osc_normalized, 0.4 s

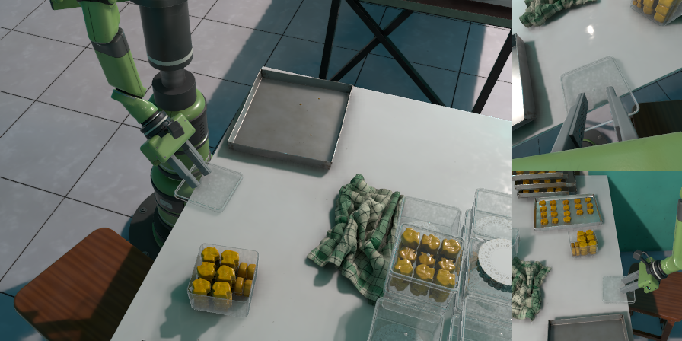R 386 12 686, 51 51 -70, 71 -71 0, 32. Camera 1239 -70 1626, -66 15 -73, 23 97 0

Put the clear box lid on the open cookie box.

[-0.005, -0.008, 0.090, -0.008, -0.096, 0.056, 0.38]
